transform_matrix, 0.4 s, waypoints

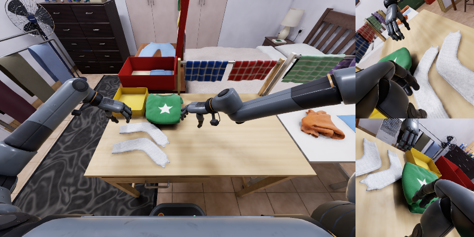R 508 -69 876, 5 8 -100, 53 84 10, 73, tips 17 2 124, 28 92 125, 6 91 124, -17 91 121. L 522 285 867, 1 -4 -100, -14 99 -4, 38, tips 17 -20 124, 26 -74 125, 6 -74 125, -15 -74 121. Base. Head 0 50. Camera 127 0 1350, 64 0 -77, 0 -100 0
right matrix: -0.844 0.534 0.048 0.508 0.536 0.840 0.084 -0.069 0.005 0.097 -0.995 0.876; gripper: 0.073; thumb: 0.017 0.002 0.124; index: 0.028 0.092 0.125; middle: 0.006 0.091 0.124; ring: -0.017 0.091 0.121
left matrix: -0.991 -0.137 0.007 0.522 -0.137 0.990 -0.037 0.285 -0.002 -0.037 -0.999 0.867; gripper: 0.038; thumb: 0.017 -0.020 0.124; index: 0.026 -0.074 0.125; middle: 0.006 -0.074 0.125; ring: -0.015 -0.074 0.121
base: 0.000 0.000 0.000
head: -0.001 0.872

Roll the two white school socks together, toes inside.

right matrix: -0.786 0.618 0.028 0.476 0.619 0.784 0.048 -0.015 0.007 0.055 -0.998 0.875; gripper: 0.059; thumb: 0.017 0.009 0.124; index: 0.027 0.084 0.125; middle: 0.006 0.085 0.124; ring: -0.016 0.084 0.121
left matrix: -0.991 -0.137 0.008 0.522 -0.137 0.990 -0.037 0.286 -0.002 -0.038 -0.999 0.867; gripper: 0.040; index: 0.026 -0.075 0.125; middle: 0.006 -0.075 0.125; ring: -0.015 -0.075 0.121
